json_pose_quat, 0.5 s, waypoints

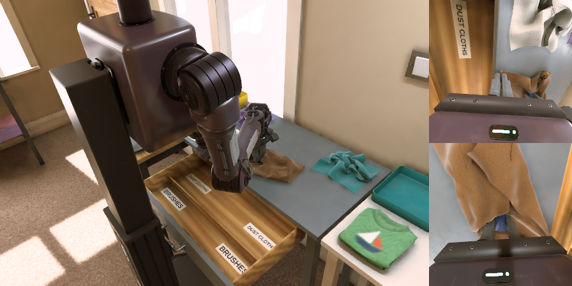R 428 10 820, 1 0 -100, -100 0 -1, 26. L 303 104 826, 39 0 -92, 92 -1 39, 3. Base. Camera -241 -683 1613, 45 67 -59, 78 -61 -10
{"right": {"position": [0.428, 0.010, 0.820], "rotation": [0.003, -0.707, 0.707, -0.004], "gripper": 0.026}, "left": {"position": [0.303, 0.104, 0.826], "rotation": [0.142, 0.695, 0.691, 0.140], "gripper": 0.003}, "base": [0.000, 0.000, 0.000]}

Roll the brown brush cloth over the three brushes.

{"right": {"gripper": 0.023}, "left": {"position": [0.306, 0.105, 0.823], "rotation": [0.138, 0.696, 0.692, 0.135], "gripper": 0.004}}
